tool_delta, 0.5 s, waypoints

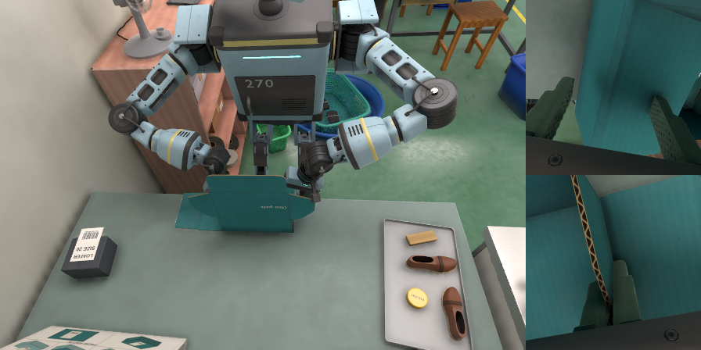R -219 922 560, -2 95 -33, -100 0 8, 3. L 18 846 555, -37 93 1, -93 -37 6, 72. Base. Camera 1280, -7 79 61, 100 9 0

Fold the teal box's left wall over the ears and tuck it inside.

R497501507500500500498 L501498536534502500464 B500500500
